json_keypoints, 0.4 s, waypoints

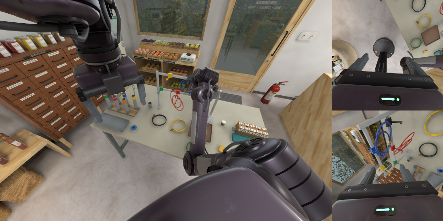R 537 -467 428, 74 -28 -61, -33 64 -69, 70. L 372 -58 573, 0 0 -100, 0 -100 0, 110. Camera 123 -45 787, 59 -37 -72, -53 -85 0
{"right": {"points": [447.9, -433.4, 501.4, 551.4, -496.1, 459.0, 521.7, -438.3, 396.7]}, "left": {"points": [371.8, -58.3, 692.8, 371.6, -123.1, 572.7, 371.5, 6.9, 573.0]}}

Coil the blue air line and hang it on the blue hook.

{"done": true}
